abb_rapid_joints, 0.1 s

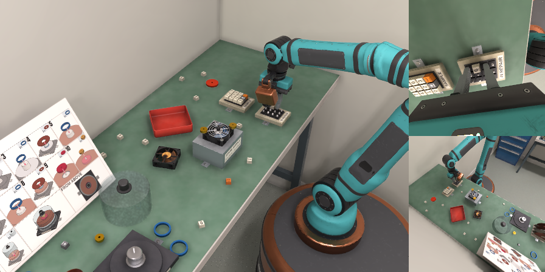R joints 7 -24 133 0 72 -107, 391 -42 846, 0 0 -100, -99 -16 0, 30. Base. Camera -305 1113 1817, 51 -57 -65, -75 -67 -1
MoveAbsJ [7.3,-24.2,132.7,0.1,71.5,-106.7], vmax, fine, tool0;
g_MoveTo 29.9;
Set_base [0.0,0.0,0.0];

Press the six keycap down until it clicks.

MoveAbsJ [7.3,-24.1,131.9,0.1,72.2,-106.7], vmax, fine, tool0;
Set_base [0.2,-0.1,0.0];
